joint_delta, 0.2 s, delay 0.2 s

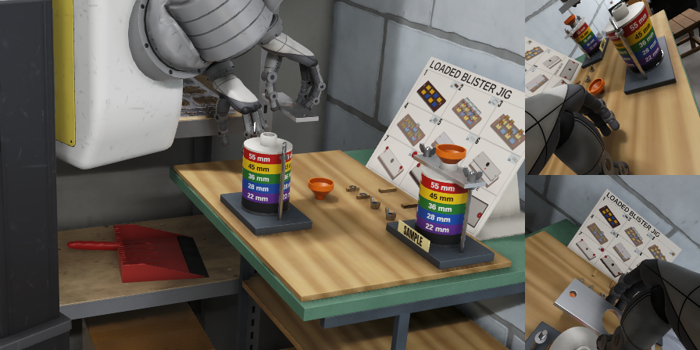R joints 123 19 -116 97 -95 63 -55, 556 52 240, 1 0 -100, 93 -38 0, 40, tips 14 22 134, 25 79 135, 6 79 135, -11 79 131. L joints 44 56 -48 93 97 -63 -51, 634 264 85, 0 0 -100, -13 99 0, 45, tips 14 -20 134, 25 -81 136, 7 -81 135, -11 -82 131. Torso joints 820. Base. Camera -668 -1012 685, 69 63 -34, 69 -72 6

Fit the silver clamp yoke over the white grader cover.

R495452503521489506570485t501529492i499484496m500493498r500496499 L500498499498498501500501t500500500i500500500m500500500r500500500 T502 B500500500
